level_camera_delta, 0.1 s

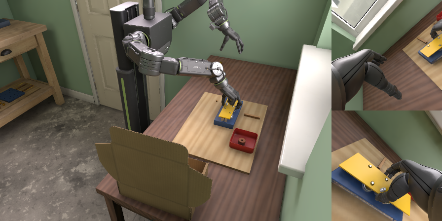R 289 701 974, 0 100 1, 90 0 -44, 50, tips 13 6 105, 20 69 105, 5 68 105, -8 36 47, -18 35 43. L 319 526 1216, 0 100 0, -90 0 44, 81, tips 13 10 103, 18 -89 104, 3 -90 105, -11 -90 102, -24 -88 86. Base. Camera 770, -2 60 80, 100 3 0

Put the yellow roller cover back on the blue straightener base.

R499502500501500501503t500500500i500502500m500503500r500500500l500500500 L500500500 B500500500
